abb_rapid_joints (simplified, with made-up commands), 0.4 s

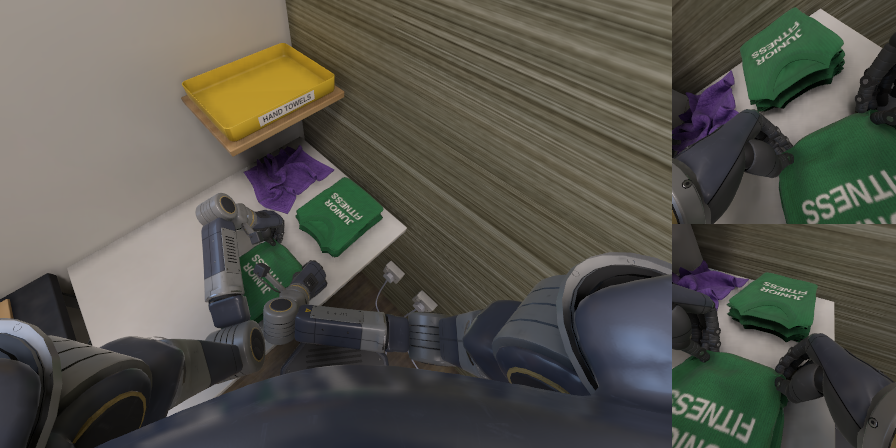R joints -34 10 -44 82 -38 -97 140, 338 65 827, 38 27 -88, 58 -82 0, 6, tips 14 38 123, 22 58 126, 4 59 125, -13 59 122, -29 61 110. L joints -19 15 29 82 20 -86 -56, 451 147 822, -20 4 -98, -64 76 16, 1, tips 15 -37 124, 21 -54 127, 1 -53 126, -13 -48 122, -28 -49 110. Torso joints 666. Base. Head -6 60. Camera 99 -6 1510, 50 -5 -87, -11 -99 0
T_ROB_R: MoveAbsJ [-34.1,10.0,-44.1,82.0,-37.6,-96.8,139.5], v10, fine, tool0;
T_ROB_R: g_MoveTo 5.5;
T_ROB_R: Set_thumb [14.4,38.3,123.4];
T_ROB_R: Set_index [21.6,58.3,126.1];
T_ROB_R: Set_middle [4.0,59.4,125.1];
T_ROB_R: Set_ring [-13.3,58.5,122.3];
T_ROB_R: Set_little [-28.8,60.7,110.3];
T_ROB_L: MoveAbsJ [-18.5,15.5,28.5,82.1,19.9,-86.3,-56.4], v10, fine, tool0;
T_ROB_L: g_MoveTo 1.1;
T_ROB_L: Set_thumb [14.7,-37.4,124.4];
T_ROB_L: Set_index [20.8,-54.2,126.5];
T_ROB_L: Set_middle [1.0,-52.7,125.9];
T_ROB_L: Set_ring [-12.8,-47.6,122.1];
T_ROB_L: Set_little [-27.8,-48.8,109.5];
Set_torso [665.9];
Set_base [0.0,0.0,0.0];
Set_head [-6.1,60.0];

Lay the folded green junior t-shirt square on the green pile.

T_ROB_R: MoveAbsJ [-30.7,8.9,-42.6,88.1,-35.0,-96.3,128.9], v80, fine, tool0;
T_ROB_R: g_MoveTo 34.3;
T_ROB_R: Set_thumb [14.9,22.2,124.1];
T_ROB_R: Set_index [20.9,72.1,125.3];
T_ROB_R: Set_middle [3.9,71.5,125.3];
T_ROB_R: Set_ring [-12.3,71.6,121.2];
T_ROB_R: Set_little [-27.5,72.6,109.0];
T_ROB_L: MoveAbsJ [-17.3,17.2,29.1,79.9,20.4,-88.4,-56.4], v30, fine, tool0;
T_ROB_L: g_MoveTo 0.0;
T_ROB_L: Set_thumb [22.0,-81.9,97.6];
T_ROB_L: Set_index [18.2,-26.9,112.1];
T_ROB_L: Set_middle [4.9,-38.8,118.0];
T_ROB_L: Set_ring [-12.6,-47.3,121.8];
T_ROB_L: Set_little [-27.7,-49.3,109.1];
Set_base [-0.3,0.1,0.0];
